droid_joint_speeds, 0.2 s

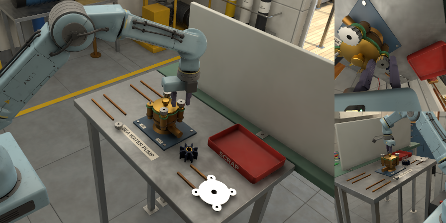R joints 19 40 0 72 -23 80 73, 632 -200 116, 0 0 -100, 91 -42 0, 34. Torso joints 478. Base. Camera 31 -811 717, 52 61 -60, 78 -63 4

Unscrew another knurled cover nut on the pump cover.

[-0.26, -0.01, -0.56, 0.06, 0.39, -0.02, 1.81, 0.53, 0.000, 0.000, 0.000, 0.00]
